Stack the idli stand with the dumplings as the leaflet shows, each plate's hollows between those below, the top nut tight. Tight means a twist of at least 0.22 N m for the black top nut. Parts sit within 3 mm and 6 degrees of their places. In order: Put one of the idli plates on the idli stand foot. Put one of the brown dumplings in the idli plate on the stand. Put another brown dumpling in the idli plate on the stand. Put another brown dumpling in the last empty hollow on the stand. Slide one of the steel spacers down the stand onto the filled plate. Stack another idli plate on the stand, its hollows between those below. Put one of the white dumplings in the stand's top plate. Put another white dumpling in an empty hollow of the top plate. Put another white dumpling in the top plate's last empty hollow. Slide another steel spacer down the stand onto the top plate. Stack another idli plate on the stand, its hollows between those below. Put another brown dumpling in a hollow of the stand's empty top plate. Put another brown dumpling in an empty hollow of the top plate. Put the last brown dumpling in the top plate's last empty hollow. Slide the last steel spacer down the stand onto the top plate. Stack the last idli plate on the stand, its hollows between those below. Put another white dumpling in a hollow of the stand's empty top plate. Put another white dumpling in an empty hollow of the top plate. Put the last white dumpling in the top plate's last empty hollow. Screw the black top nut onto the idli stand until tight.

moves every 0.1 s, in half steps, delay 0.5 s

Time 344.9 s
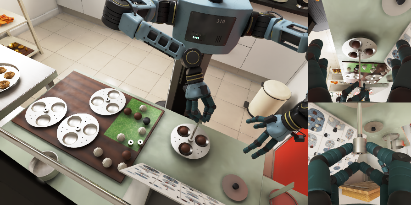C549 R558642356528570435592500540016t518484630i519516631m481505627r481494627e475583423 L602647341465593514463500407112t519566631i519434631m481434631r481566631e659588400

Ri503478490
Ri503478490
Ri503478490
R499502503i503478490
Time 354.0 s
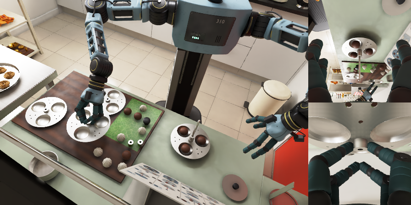C549 R454664364480571432596500471017t519485630i519518631m481505627r481494627e447606473 L602647341465593514463500407112t519566631i519434631m481434631r481566631e659587400

R650440491500466500500
R650440491500466500500
R649440490500466500500
R652444490500464500500e535498405
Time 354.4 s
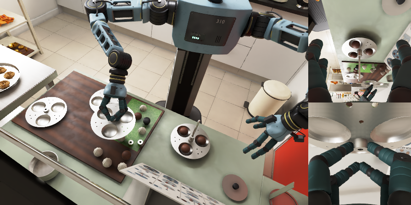C549 R477655362492571430599500489017t519485630i519518630m481505627r481495627e447607470 L602647341465593514463500407112t519566631i519434631m481434631r481566631e658587400

R652450490499466498500e543492402
R653462492499466498500
R653476492499466498500
R649490492500466500500
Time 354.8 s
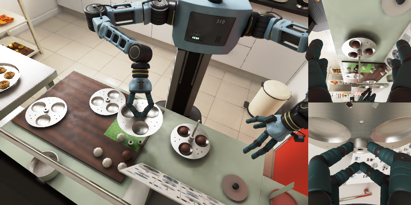C549 R504645360507571430600500510017t519485630i519518630m481505627r481495627e449607458 L602647341465593514463500407112t519566631i519434631m481434631r481566631e658587400

R636500491499470498500
R608506493499478498500
R575506498499486498500
R540502499499492498500
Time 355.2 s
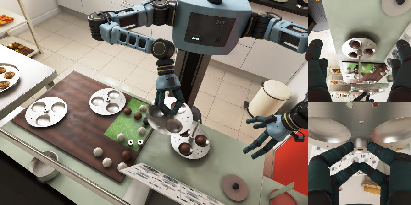C549 R532637358521571433595500530017t519485630i519518630m481505627r481495627e456607441 L602647341465593514463500407112t519566631i519434631m481434631r481566631e659588400

R516500502
hold
hold
hold
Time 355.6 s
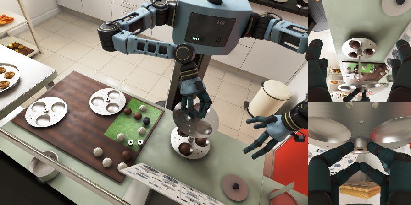C549 R555637356532571438589500546017t519485630i519518630m481505627r481495627e468608426 L602647341465593514463500407112t519566631i519434631m481434631r481566631e659588400

hold
hold
R498498504
R496500505
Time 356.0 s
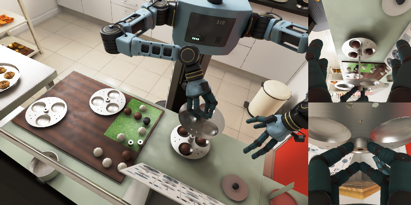C549 R558638356534571438588500548017t519485630i519518630m481505627r481495627e471609423 L602647341465593514463500407112t519566631i519434631m481434631r481566631e659588400

hold
hold
R499498503
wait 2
R499504503500496500500e497494502
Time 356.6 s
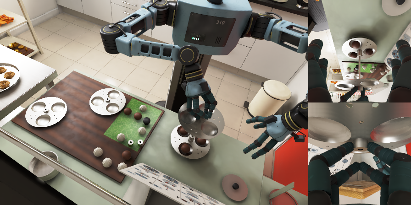C549 R558638356534571438588500548017t519485630i519518630m481505627r481495627e471609424 L602647341465593514463500407112t519566631i519434631m481434631r481566631e659588400

R498512504498494501500
R497520502
R498522504
R499516503
hold
R499500503
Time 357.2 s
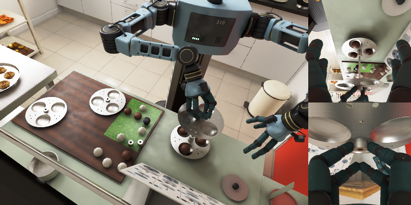C549 R558639356535571439587500549017t519485630i519518630m481505627r481495627e471609424 L602647341465593514463500407112t519566631i519434631m481434631r481566631e659588400

hold
hold
R499524503
R499552503
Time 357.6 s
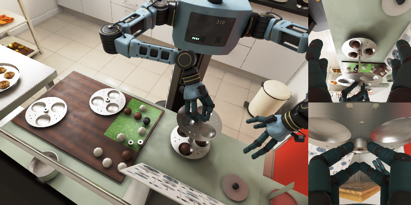C549 R558642356536570439586500550017t519485630i519518630m481505627r481495627e470610425 L602647341465593514463500407112t519566631i519434631m481434631r481566631e659588400

R499578503
R499588503
R498592501e504536507
R499588503
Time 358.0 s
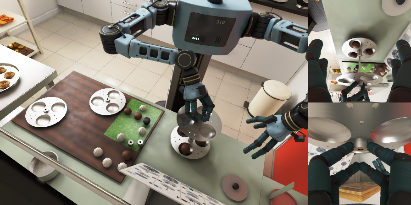C549 R558642356536570439586500550017t519485630i519518630m481505627r481495627e470610425 L602647341465593514463500407112t519566631i519434631m481434631r481566631e659588400

R499566503
R499546503t500513494i500477489m500487492r500513492
R499522503t500505499i500492498m500495498r500505498
R499510503t500499500i500501500m500501500r500499500
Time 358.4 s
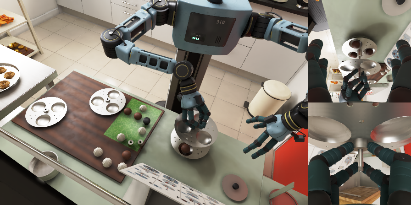C549 R558656356536571439586500550017t519485630i519518630m481505627r481495627e470616426 L602647341465593514463500407112t519566631i519434631m481434631r481566631e659588400

Rt500497500i500503500m500503500r500497500
R499500503t500495500i500505500m500505500r500495500
Rt500491500i500508500m500513502r500487502
Rt500493501i500506500m500514503r500486503
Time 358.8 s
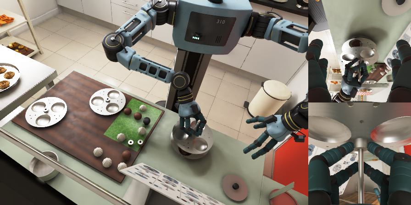C549 R558668356536570439586500550017t519485630i519518631m481505627r481495627e471621427 L602647341465593514463500407112t519566631i519434631m481434631r481566631e659587400

Rt499494501i500505500m500513503r500487503
R498496504t499496501i500503500
R493476512i500501500m500505501r500495501
R483456525503500501500t500495500i500503500m500508501r500492501
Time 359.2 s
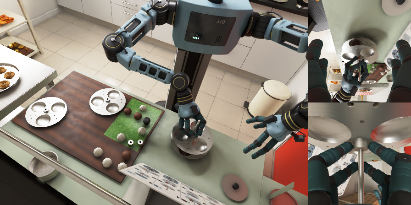C549 R557669356536570439586500550025t519481630i519522631m481509627r481491627e471622427 L602647341465593514463500407112t519566631i519434631m481434631r481566631e659587400

R454452554506502501500i500502500
R423466575508504504500t500498500e434464563
R388486555509504506500
R364504519511504505500
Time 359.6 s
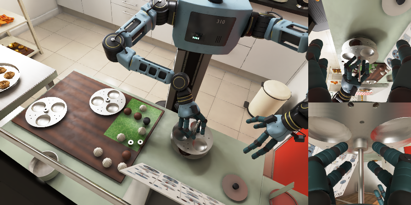C549 R557668357535571439586500550038t518474631i519528631m481522630r481477630e471622427 L602647341465593514463500407112t519566631i519434631m481434631r481566631e659587400

R352516483511504505500
R349520464511506505500
R350520455511506505500
R352518454511506505500e486482529
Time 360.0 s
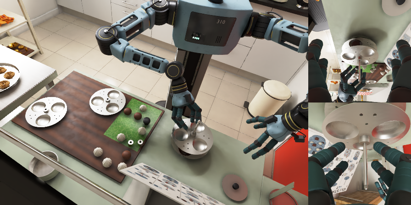C549 R548661366533573440587500549043t518470631i519530631m481529631r481471631e464618433 L602647341465592514463500407112t519566631i519434631m481434631r481566631e659587400

R352518454511506505500e491484518
R352518454509506506500
R350520455509506506500
R352520454509506506500
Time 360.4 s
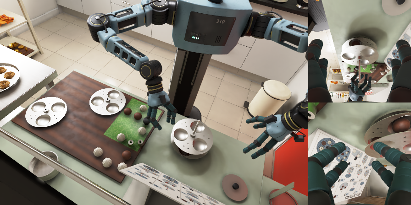C549 R522664363530577444588500547043t518470631i519530631m481530631r481470631e454613448 L602647341465593514463500407112t519566631i519434631m481434631r481566631e659587400

R355520455509506506500
R360518456509506506500
R383516465509504506500
R413512474506504506500
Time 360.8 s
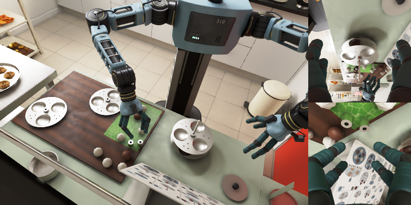C549 R495668354526582448590499544043t518470631i519530631m481530631r481470631e451610452 L602647341465593514463500407112t519566631i519434631m481434631r481566631e659587400

R451506487
hold
hold
hold
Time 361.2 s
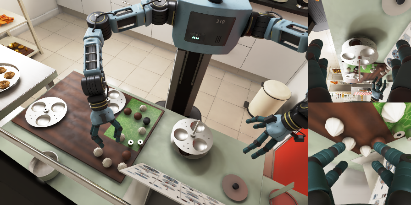C549 R469672346523585453591499541043t518470631i519530631m481530631r481470631e453612449 L602647341465593514463500407112t519566631i519434631m481434631r481566631e659587400

hold
hold
hold
R504498502
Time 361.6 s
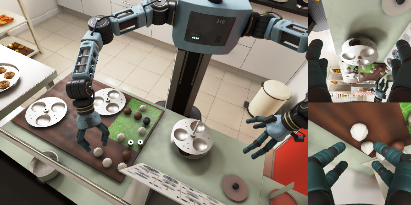C549 R460673343521586454592499540043t518470631i519530631m481530631r481470631e455613444 L602647341465593514463500407112t519566631i519434631m481434631r481566631e659587400

R506498501
hold
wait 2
R504524492
R509548484
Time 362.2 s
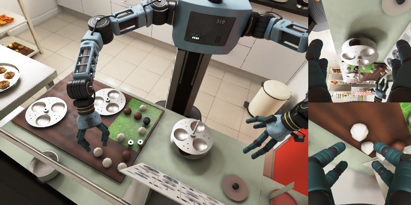C549 R460673343520587454592500540043t518470631i519530631m481530631r481470631e455613444 L602647341465593514463500407112t519566631i519434631m481434631r481566631e659587400

R511558481
R509550484t500506500i500494500m500494500r500506500
R506530491t500502500i500498500m500497500r500503500
R503514498t500503499i500495499m500495499r500505499
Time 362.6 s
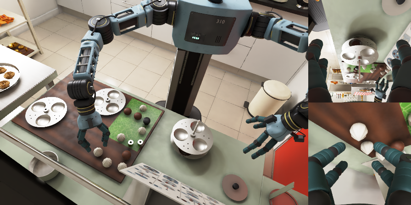C549 R460673343520587454592500540043t518470631i519530631m481530631r481470631e456613444 L602647341465593514463500407112t519566631i519434631m481434631r481566631e659587400

R503504501t500505500i500495500m500495500r500506500
Rm500495500
Rm500495500
Rt500501500i500499500m500499500r500501500
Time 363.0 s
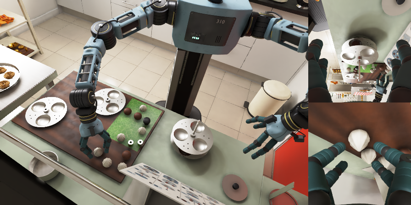C549 R462682339521587454592499540042t518471631i519529631m481529631r481471631e459617439 L602647341465593514463500407112t519566631i519434631m481434631r481566631e659587400

Rt500502499i500496499m500497499r500503499
R503494501t500504499i500494499m500496499r500504499
R507472503500498500500
R515448504500494500500
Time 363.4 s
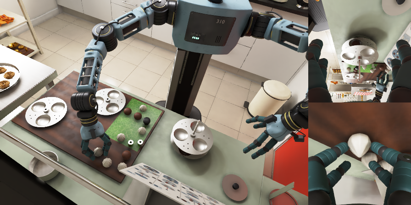C549 R462684339520587454592500540032t518476631i519524631m481523631r481477631e460618438 L602647341465593514463500407112t519566631i519434631m481434631r481566631e659587400

R545434513500482500500
R577434521500470500500
R603448528500462500500
R614460530500458500500e497486502
R621468530500456500500e501486494
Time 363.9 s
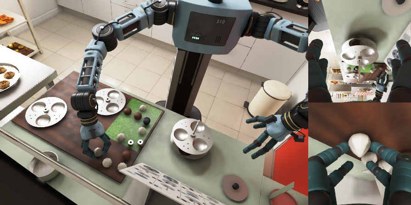C549 R462683339520587454592500540030t518477631i519524631m481519630r481481630e460617439 L602647341465593514463500407112t519566631i519434631m481434631r481566631e659587400

R624472531502456499500
R624472531502456499500
R624472531501458497500
R624472531501458497500
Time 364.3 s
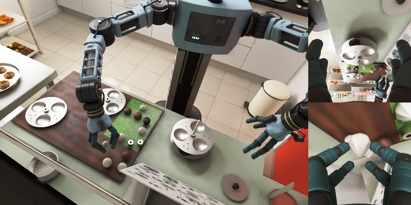C549 R473672342526587457585500553029t518478631i519523631m481518630r481482630e457613441 L602647341465593514463500407112t519566631i519434631m481434631r481566631e659587400

R622472532501458497500
R622472532500456500500
R622474532500456500500
R624478531500458500500
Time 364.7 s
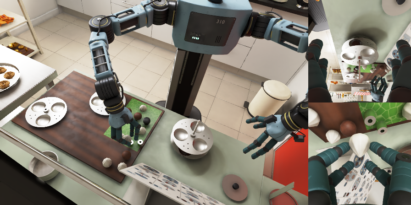C549 R495667347536587466568501573029t518478631i519523631m481517630r481482630e457611440 L602647341465593514463500407112t519566631i519434631m481434631r481566631e659587400

R623488529502458499500
R613510521502460499500
R599532516501464497500
R570544508499474498500
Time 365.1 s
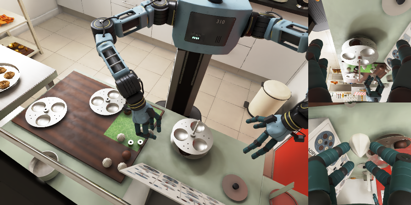C549 R516662352544587476547500588029t518478631i519523631m481517630r481482630e460611436 L602647341465593514463500407112t519566631i519434631m481434631r481566631e659587400

R544542504
R520528501
hold
hold
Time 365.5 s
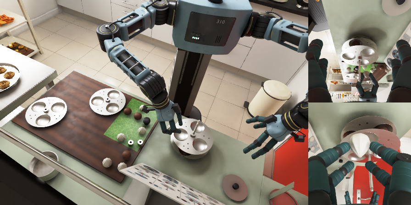C549 R538660357548587489523500597029t518478631i519523631m481517630r481482630e468612427 L602647341465593514463500407112t519566631i519434631m481434631r481566631e659587400

R499498503
hold
hold
R498502501
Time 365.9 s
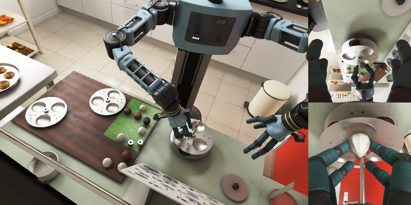C549 R548668358550587495511500599029t518478631i519523631m481517630r481482630e474616423 L602647341465593514463500407112t519566631i519434631m481434631r481566631e659587400

R498504501t500502500i500496499
R497506499t500501500i500499500
R498506501t500499500i500501500m500501500r500499500
Rt500497500i500504500m500504500r500496500
Rt500495500i500505500m500506500r500494500
Rt500495500i500505500m500508501r500492501
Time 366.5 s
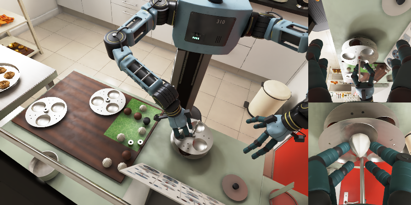C549 R548668358550587494512500599029t518478631i519523631m481517630r481482630e474616423 L602647341465593514463500407112t519566631i519434631m481434631r481566631e659587400

Rt500497500i500502500m500507501
R498498501r500495501
R498494504r500497500
R492474510
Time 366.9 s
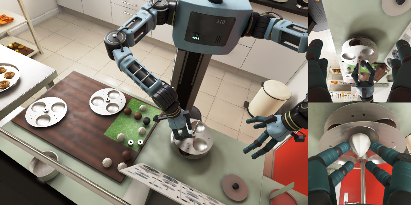C549 R548669358550587494512500599032t518476631i519524631m481518630r481482630e474616423 L602647341465593514463500407112t519566631i519434631m481434631r481566631e659587400

R483456521501504502500t500498500i500502500m500504500r500496500
R459460547503520512500r500497500e456464532
R436480574507538524500m500503500
R421502591511552534500
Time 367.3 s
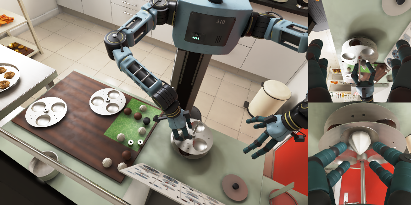C549 R548669358550587494512500599040t518472631i519528631m481526631r481474631e474616423 L602647341465593514463500407112t519566631i519434631m481434631r481566631e659587400

R416516597515558538500
R414524595520560537500
R416526594524560537500
R415526593528560534500
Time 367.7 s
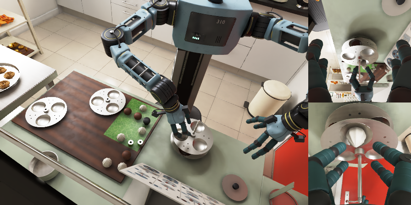C549 R545664361547588492516500599042t518471631i519529631m481529631r481471631e470613425 L602647341465593514463500407112t519566631i519434631m481434631r481566631e659587400

R415526593529560533500
R415526593532560529500
R417526591534560526500
R428522579532552522500
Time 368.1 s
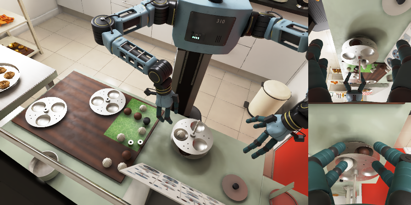C549 R529666377524596487548500588043t518470631i519530631m481530631r481470631e460607436 L602647341465593514463500407112t519566631i519434631m481434631r481566631e659587400

R441518563528542517500
R463510539518526509500
hold
hold
